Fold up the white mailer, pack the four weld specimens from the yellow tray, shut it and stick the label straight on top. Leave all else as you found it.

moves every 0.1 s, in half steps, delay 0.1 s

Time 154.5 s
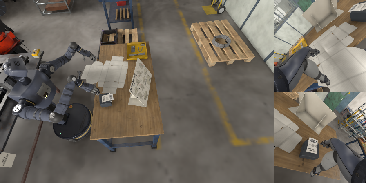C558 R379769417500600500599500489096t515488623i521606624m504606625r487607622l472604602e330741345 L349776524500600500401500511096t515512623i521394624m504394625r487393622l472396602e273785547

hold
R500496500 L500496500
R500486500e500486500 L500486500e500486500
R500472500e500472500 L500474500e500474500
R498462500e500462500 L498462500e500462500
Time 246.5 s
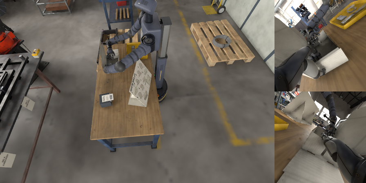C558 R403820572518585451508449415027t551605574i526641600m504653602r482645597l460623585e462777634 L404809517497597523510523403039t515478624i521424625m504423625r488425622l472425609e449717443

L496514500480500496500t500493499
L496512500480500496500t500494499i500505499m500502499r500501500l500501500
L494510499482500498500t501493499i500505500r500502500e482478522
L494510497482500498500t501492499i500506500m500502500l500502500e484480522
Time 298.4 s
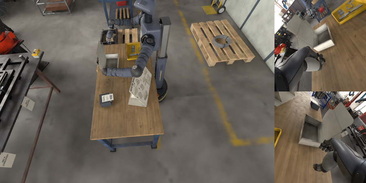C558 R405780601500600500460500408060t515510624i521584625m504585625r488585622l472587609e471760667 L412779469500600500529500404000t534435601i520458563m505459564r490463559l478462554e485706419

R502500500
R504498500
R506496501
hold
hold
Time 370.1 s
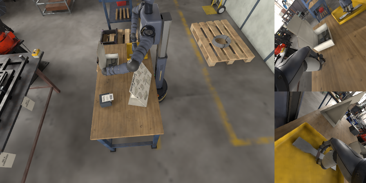C558 R479817585500600500514500401020t515531623i523566624m506567624r490540560l479540555e481730678 L412779469500600500529500404000t534435601i520458563m505459564r490463559l478462554e479691421

Rt504530487i499485496m500485494r500501497l500501498
Rt504533485i498484495m500484494l500501498
Rt504535483i498482494m499483493
Rt505538481i498479493m499480492r499501499l500501499
Rt505538480m499479491l500501499
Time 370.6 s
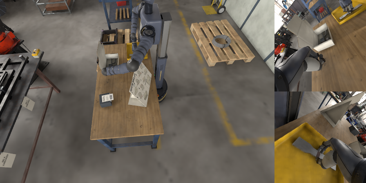C558 R479817585500600499513499401018t516532623i524565625m507565624r490542557l478541552e481730678 L412779469500600500529500404000t534435601i520458563m505459564r490463559l478462554e479691421

Rr500501499
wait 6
Rt502521492i498489497m498489496
Rt500500499i500499500m500499500
Rt500499500i500501500m500501500
Rt500498500i500503500m501503500
Rt500498500i500504500m500503500
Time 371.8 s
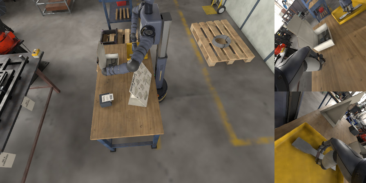C558 R479817585500600499513499401022t516529623i524565625m507566624r490542556l478542551e481730678 L412779469500600500529500404000t534435601i520458563m505459564r490463559l478462554e479691421

hold
hold
Ri501503501m500501500
R502504502496500500500m501502500
R502506504488500499500t499497501i500503501m499501501r500498510l501498508
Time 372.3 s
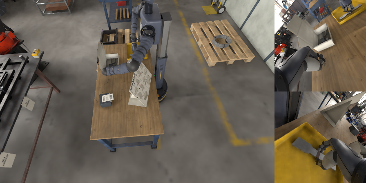C558 R479817585500600498514498401026t516528623i525568625m508569624r490542556l478542551e481730678 L412779469500600500529500404000t534435601i520458563m505459564r490463559l478462554e479691421

R500506504486500499500t500502500i499499500m499498500r500498508l501498507
Rt501514497i498492498m498492498r500500505l500499504
Rt503529490i498484496m499485495r500501498l500500498
Rt504538482i497480493m499481492
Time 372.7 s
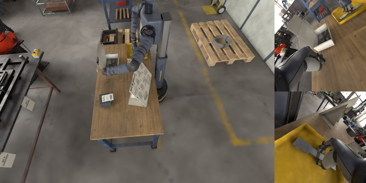C558 R479817586501600493514492401020t516532622i524567624m506567624r490541563l479540557e480728679 L412779469500600500529500404000t534435601i520458563m505459564r490463559l478462554e479691421

Rr500500497l501501498
Rt504537482i497480493m499481492r499500497l501501498
R500506500l500501498
Rr500501497l500500498
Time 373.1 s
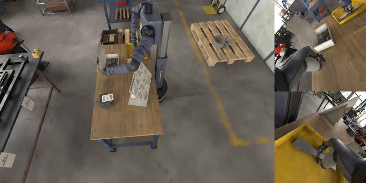C558 R479817586501600492514492401018t515533622i522566625m506566624r490541559l479541554e480728679 L412779469500600500529500404000t534435601i520458563m505459564r490463559l478462554e479691421

Rm499480491l500500498
hold
Rr499501498l500501498
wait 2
R500504500
R500500500
R500496500
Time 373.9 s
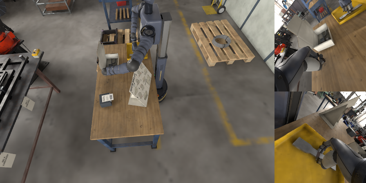C558 R479817586501600492514492401018t515532623i522566625m507566624r490542556l478542551e480728679 L412779469500600500529500404000t534435601i520458563m505459564r490463559l478462554e479691421

R500492500
R500486500
R500482500
R500484500
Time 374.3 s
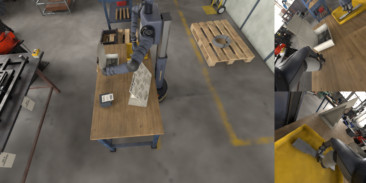C558 R479815586501600492513492401009t515538621i522560623m507564624r490542556l478542551e481727680 L411779469500600500529500404000t534435601i520458563m505459564r490463559l478462554e479691421

R498482498
R498486500t505526484i500496498r500501500
Rt505526485i500493498m498478490
Rt505523487i499486496m499488496
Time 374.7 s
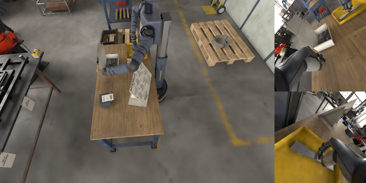C558 R479812586501600492514492401000t515549617i522555621m506554620r490543556l478542551e481725681 L412779469500600500529500404000t534435601i520458563m505459564r490463559l478462554e479691421

R502502500t500487507i502507504m500505505r500497510l501497509
Rt500491507i501503503m500502504
Rt500493505i500501502m500500503
Rt500500502i500497500m500497501
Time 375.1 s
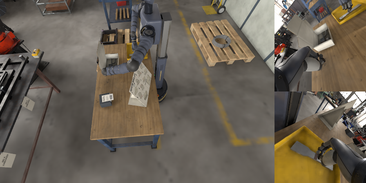C558 R479812586501600492514492401001t515541623i524559625m506556625r490540565l479538559e481725680 L411779469500600500529500404000t534435601i520458563m505459564r490463559l478462554e479691421

Rt500496500i500499500m500501500
R500500500502498500500t500495500
Rt500494500i500502500m500504500
R500500500502498500500t500495500i500503500m500504500
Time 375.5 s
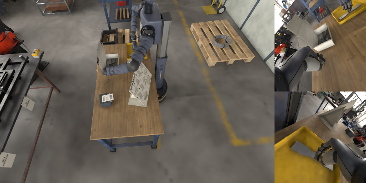C558 R479812586501600493514493401004t515538624i524557625m506556625r490540566l479539560e481726680 L412779469500600500529500404000t534435601i520458563m505459564r490463559l478462554e479691421

R500500500504498500500t500495500i500504500m500505500
Rt500495500i500505500m500505500
R502500500502498500500t500496500i500504500m500504500
R502500500504498500500t500496500i500505500m500504500
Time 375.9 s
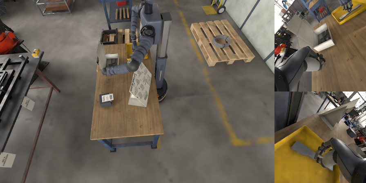C558 R479812586501600495515495401015t515532624i524562625m506562625r490540566l479539560e480726680 L412779469500600500529500404000t534435601i520458563m505459564r490463559l478462554e479691421

R502500498504498500500t500496500i500504500m500504500
Rt500495500i500505500m500505500
R500500500502498500500t500496500i500504500
R500500500504498500500t500495500i500505500m500505500
